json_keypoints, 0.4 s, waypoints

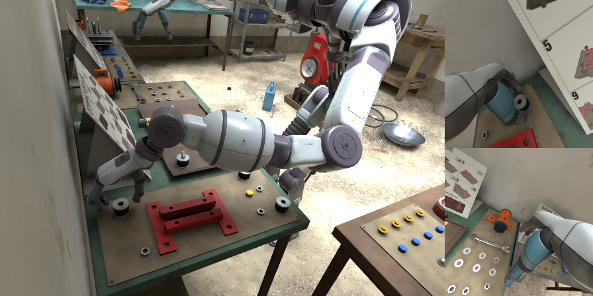R 627 -466 258, 0 0 -100, 99 -15 0, 119, tips 21 -14 152, 30 130 154, 6 130 155. L 923 291 41, 0 0 -100, -100 1 0, 57, tips 21 -19 153, 33 -96 154, 9 -97 154. Base. Camera 979 856 608, -42 -70 -57, -89 44 12
{"right": {"points": [626.4, -465.9, 377.7, 557.8, -455.7, 257.6, 695.3, -476.0, 257.8], "thumb": [21.3, -13.5, 151.9], "index": [29.9, 129.6, 153.6], "middle": [5.8, 130.3, 154.5]}, "left": {"points": [923.1, 290.9, 160.6, 885.0, 291.6, 40.5, 961.5, 291.1, 40.6], "thumb": [21.3, -19.2, 153.0], "index": [33.5, -95.7, 154.3], "middle": [8.9, -96.6, 154.4]}, "base": [0.0, 0.0, 0.000]}

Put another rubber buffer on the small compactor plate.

{"right": {"points": [626.3, -466.3, 377.9, 557.6, -455.9, 257.9, 695.2, -475.8, 257.9], "thumb": [21.3, -13.4, 152.0], "index": [30.0, 129.5, 153.6], "middle": [5.7, 130.2, 154.5]}, "left": {"points": [922.2, 289.9, 150.8, 884.3, 290.5, 30.7, 960.7, 290.1, 30.9], "thumb": [21.3, -19.3, 153.0], "index": [33.5, -96.1, 154.3], "middle": [8.9, -96.4, 154.3]}, "base": [0.6, 0.5, 0.000]}
